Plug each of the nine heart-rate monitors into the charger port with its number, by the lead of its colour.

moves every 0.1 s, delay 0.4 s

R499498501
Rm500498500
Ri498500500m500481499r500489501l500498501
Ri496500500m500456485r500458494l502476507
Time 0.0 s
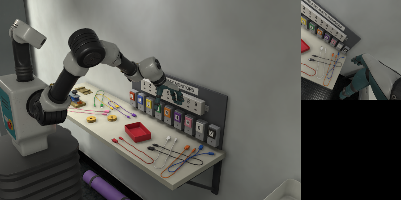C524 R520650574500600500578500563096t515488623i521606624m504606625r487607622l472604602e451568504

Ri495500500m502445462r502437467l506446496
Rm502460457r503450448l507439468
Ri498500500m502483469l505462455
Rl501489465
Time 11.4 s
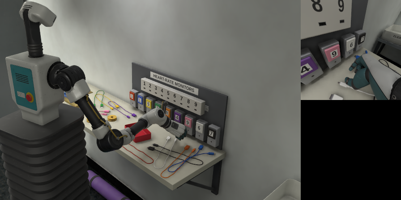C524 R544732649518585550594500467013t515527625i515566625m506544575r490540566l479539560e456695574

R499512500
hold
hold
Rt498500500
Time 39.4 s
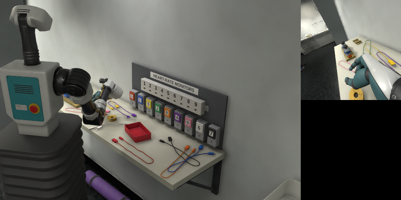C524 R405714723419559492491500600013t515527625i515567626m506543574r490540566l478539559e429690625

hold
hold
hold
hold
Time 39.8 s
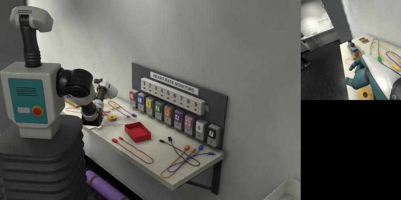C524 R399714720420559487485500599013t515527625i515567626m506543574r490540566l478539559e428690624

hold
hold
hold
hold
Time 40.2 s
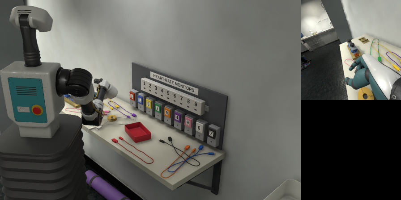C524 R398714721420559487485501599013t515527625i515567626m506543574r490540566l478539559e428690624

R501498496502497497500
R504497492504493493500
R507496490506489490500
R508495489507487489500
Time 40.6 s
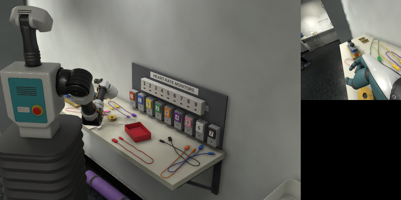C524 R399714721420559487485501599013t515527625i515567626m506543574r490540566l478539559e428690624

R509496489507486489500
R509497488507485488500
R509499488506484488500
R508504486505484489500
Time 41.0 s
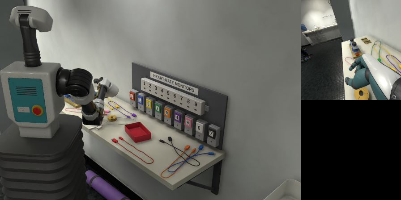C524 R401714718428567483474497597013t515527625i515567626m506543574r490540566l478539559e429690624

R506513484503484490500
R504522483501486491500
R500525485499490494500
R498524488498496496500
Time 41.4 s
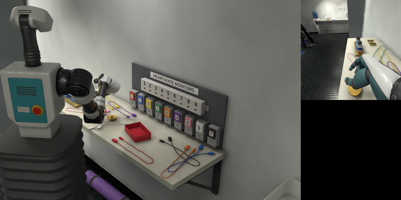C524 R405714713444579476454494589013t515527625i515567626m506543574r490540566l478539559e430688626

R497515493499499498500
R498505497
hold
hold
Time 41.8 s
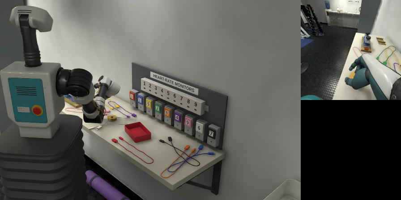C524 R408723707457585468440499580013t515527625i515567626m506543574r490540566l478539559e430688627

R504502489500501500500t500501500i500499500
R508507477
R512511467500502500500
R513511465500502500500
R513512466500502500500
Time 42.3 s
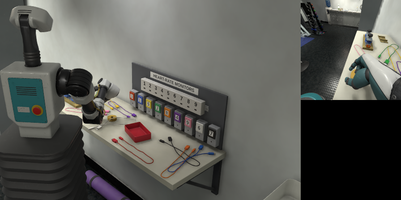C524 R407726706458585468439500580013t515527625i515567626m506543574r490540566l478539559e429689626

R512514470500502500500
R507516480
R503517490
R500515497
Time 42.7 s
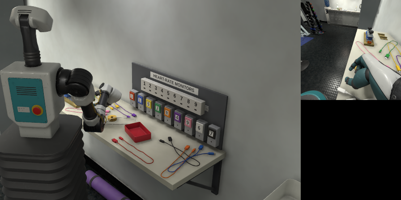C524 R412730695457585469441500581012t515528625i515566626m506543574r490540566l478539559e432696614

R499513499
R499508499
hold
hold
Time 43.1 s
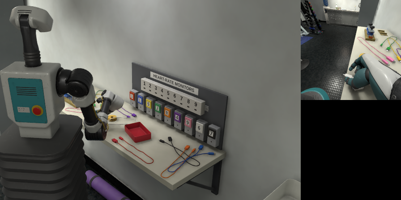C524 R415736687457585470443500582012t515528625i515566626m506543574r490540566l478539559e435701605

R499500499t499506500i500493500
R499499499
Rt499506499i501492499
Rt499506499i501492499
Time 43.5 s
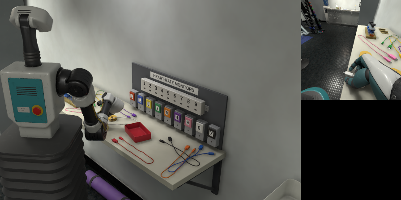C524 R415740687457585470443500582011t516528625i515566626m506543574r490540566l478539559e435701605

R499499500t499505500i501493500
Rt500505498i501494498
Rt501518493i503483492m500500497r500500497l501500498
Rt502529486i505473485
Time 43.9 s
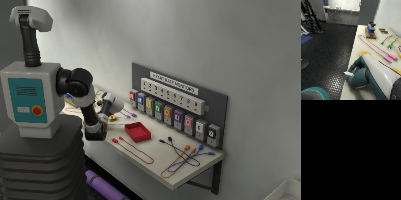C524 R415740686457585470443500582002t516534625i516559626m506543574r490540566l478539559e435701605

Rt502524490i504478489m500500497r500500497l501500497
Rt501514495i502486494m500500497r500500497
Rt501512496i502487495m500500497r500500497l500500498
Rm500500497r500500497l500500498
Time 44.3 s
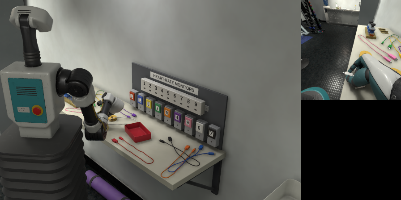C524 R415740687457585470443500582000t516535624i516556625m506543573r490540565l479539558e435701605

Rm500500497r500500497l500501498
hold
Rm500500497r500501497l500501498
hold
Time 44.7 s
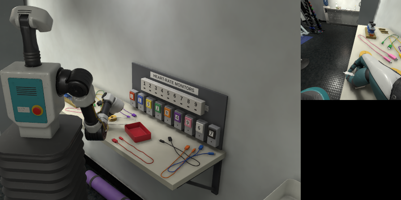C524 R415740687457585470443500582000t516536624i516557625m507543569r490540561l479540555e435701605

Rm500500497l500501498
hold
Rm500501498r499501499
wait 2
R501486499499501504500t502513496r500502499
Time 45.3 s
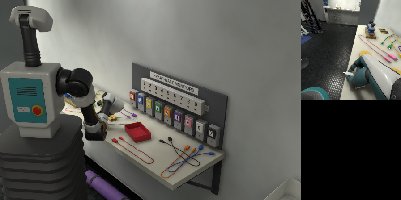C524 R415740687457585470443500582000t516536624i516557625m507544564r490541557l478541552e435701605

R503473499499502509500
R506459499499503512500
R506453497499503514500t501515495i502485494
R506446497498503515500t502518493i503482492
R505444496498502516500t503521491i504479490
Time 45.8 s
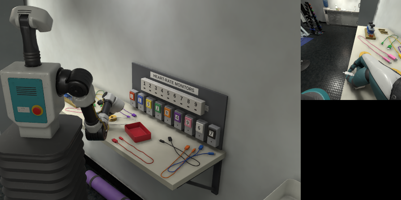C524 R416737687453583470444499583000t516536624i517557625m507545563r490543556l478542551e436701605

R505442497498502515500t503524490i504476489
R505443496497502515500t503526488i505473487
R506443496496502514500t503529486i506471484
R506444496495502514500
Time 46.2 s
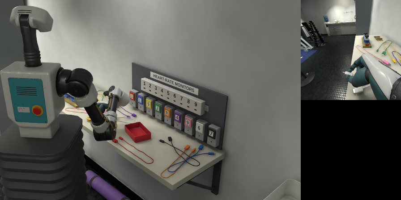C524 R418718686437572471448490585000t516536624i517557625m507545563r490543556l478542551e446699603

R506445495495502514500
R506444494494501514500
R507445494493501513500
R508445493492500513500t503525489i505473487m500501500
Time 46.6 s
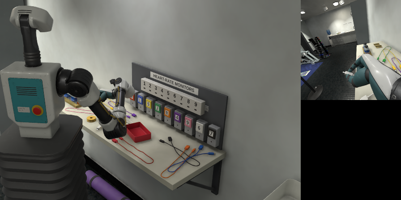C524 R420698685425559470453484587000t516537624i516557625m507545563r490543556l478542551e459695602

R510446492492500512500t503527488i505472486
R511447490491499510500t503524490i505475488
R514447489490499508500t502522491i504476489
R516448487489498507500t502518493i504480491l500500499
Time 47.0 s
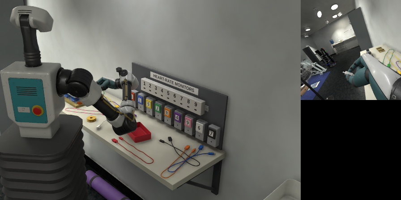C524 R423673682414539467458483589000t516537624i516557625m507545563r490543556l478542551e470689602

R520449485489498505500t502516494i504482492m500500499
R523451483488498503500t502514495i503485494
R527453482487498500500t502517494i503482492
R528455481487498499500t502520492i500478490
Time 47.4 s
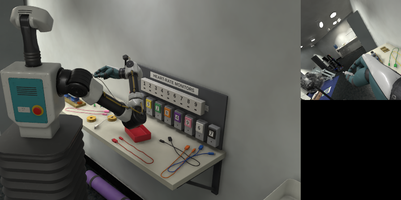C524 R428651678410523463459489591000t516536624i516557625m507545563r490543556l478542551e482679601

R531457479487498498500t503524490i503476488m500500501l500500501
R532460478488499497500t503521492i502479490
R535461477488500496500t504523490i502476488
R535462477488501495500t504527488i505474487
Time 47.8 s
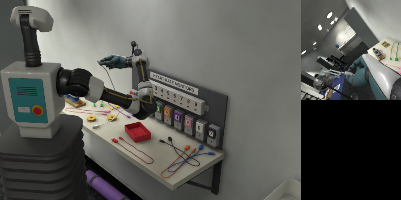C524 R438632671411514457457503590000t516536624i518557625m507545562r490543556l478542550e494665599

R535465477489502496500t504530486i506471485
R532468478490502497500t504529486
R526473481492502498500
R519479485494502498500
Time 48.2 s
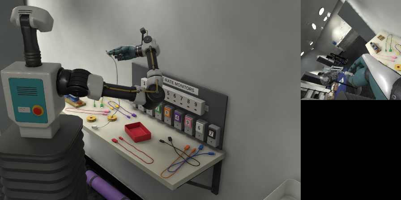C524 R452616663411510455458521588000t516536624i517556625m507545563r490543556l478542551e503649593

R510488492t503525489i505473487l501500500
Rt503517494i504481492m500500499
Rt502511496i502486495
Ri499485494
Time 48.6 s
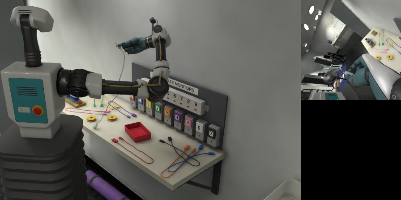C524 R464605654410508457462534586000t516537623i516557625m507545563r490543556l478542551e508636586

Rt503512496
Ri501486494m500500501
R499499499
R507507498501499499500
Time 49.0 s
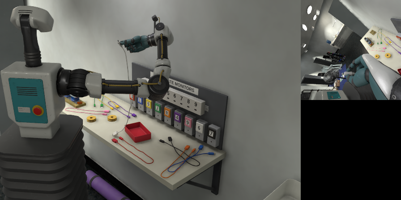C524 R466603653410508457463535586000t516536624i520557626m507545562r490543556l478542551e508634585

R519517498502498499500
R530527499502497500500
R537534500502498502500
R539540503501501504500t501515495
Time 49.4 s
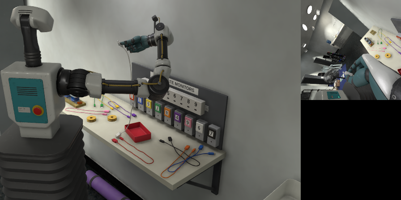C524 R466603653410508457462535586001t517535624i516556625m507545562r490543556l478542551e508634585

R538544506500505506500
R536545506497508506500t502518493i503483493
R535547505494510505500
R532545502490511501500t502518494
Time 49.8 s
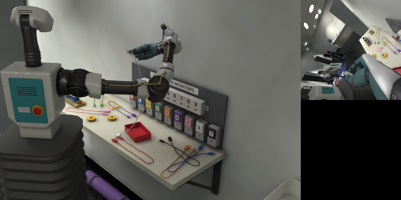C524 R480615653411508455460532586001t517535624i516556625m507545563r490543556l478542551e508635583

R529545500487512496500t502520492i504479491
R525539498485511492500t502523490i505476489
R521536498484510490500t502526489i505473487
R517531497485508488500t503529487i506471485
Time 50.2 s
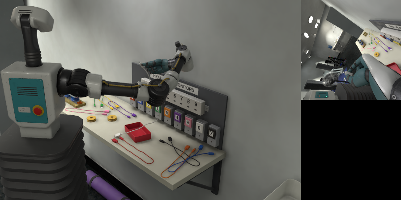C524 R495634655406498466467534588000t517536624i516557625m507545563r490543556l478542551e508638581

R515528497485507487500
R514526497485506487500
R512524498485506487500
R512523497485506486500
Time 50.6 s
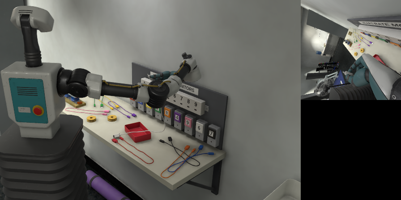C524 R505650655402502480484554583000t517536624i516556625m507545563r490543556l478542551e508639580

R512522497486506486500
R511521497486506486500
R510520497486507486500
R510521496486507485500
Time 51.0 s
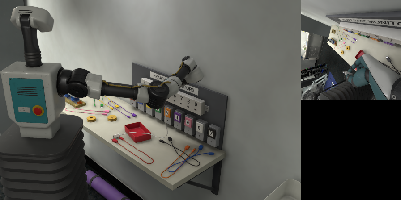C524 R512662655402516487502572570000t517536624i516556625m507545563r490543556l478542551e508640580

R511521496487507485500t502527488i505472486
R511521496487507485500t501520492i504480491m500500499
R510520496487507485500t500512496i502487495l500500499
R509521495487507485500t501513495i503485494
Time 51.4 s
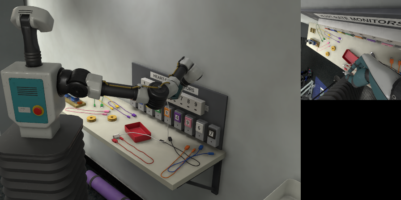C524 R517671654406532491522582553000t517536624i516556625m507545563r490543556l478542551e508641580

R509521495488507485500
R509521495489508485500i502486495m500500501
R509520495489508485500t501513496l500500501
R509520494489508484500
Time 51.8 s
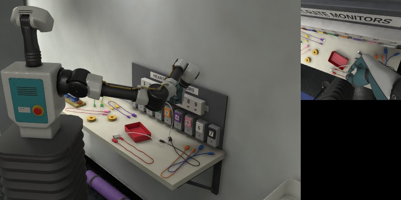C524 R522680653412547492541583537000t517536624i516557625m507545562r490543556l478542551e507643580

R509520494490508484500t501514496i503485494
R509519493491509484500t501513496i503486495l501500500
R509518493492510484500
R510516493493510483500
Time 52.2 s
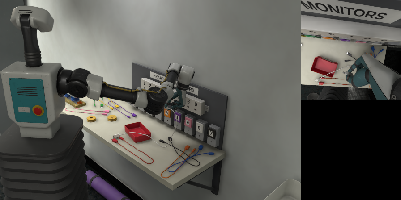C524 R527691651424564492563576516001t516535624i516557625m507545563r490543556l478542550e506647580

R510515493493510482500i501486494
R510513493495510482500
R510511494496511483500t501514495i501485494
R511509494497511483500t501515495
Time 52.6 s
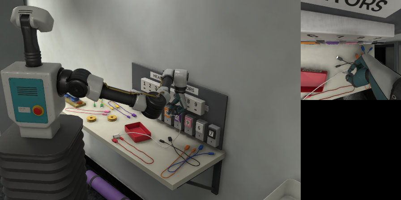C524 R532699648439579492579561498001t516535624i518557626m507545563r490543556l478542551e504653580

R511508494498511483500
R510506494500510482500
R510506493501511482500t501513496i502487495
R510505492501511482500
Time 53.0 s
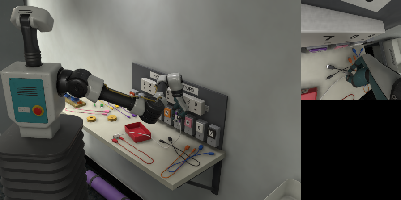C524 R538705646458591493590540481001t516535624i516556625m507545563r490543556l478542551e502658578

R509505492502511483500
R508505492503511484500
R509506491504512484500
R509509490506512484500
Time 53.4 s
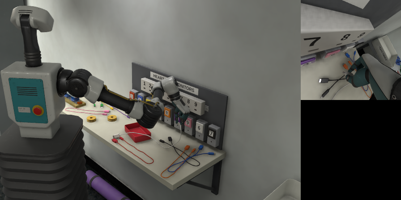C524 R544709644481598498593517467001t516535624i516557625m507545563r490543556l478542551e500663577

R509512490507512484500
R509515490509512486500
R509518491511511487500
R510520492513511489500
